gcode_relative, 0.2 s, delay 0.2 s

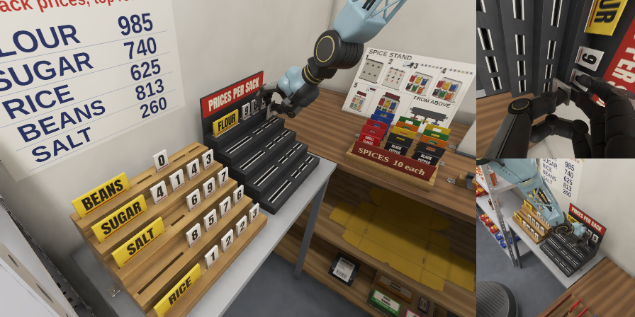R 619 -553 994, 54 -32 -78, 79 -12 60, 0, tips 0 6 166, 30 50 178, 0 29 179, -30 -25 119. Camera 456 196 1364, 29 -74 -61, -93 -37 1

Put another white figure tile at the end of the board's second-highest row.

G91 G1 X-2.3 Y-6.1 Z-3.0
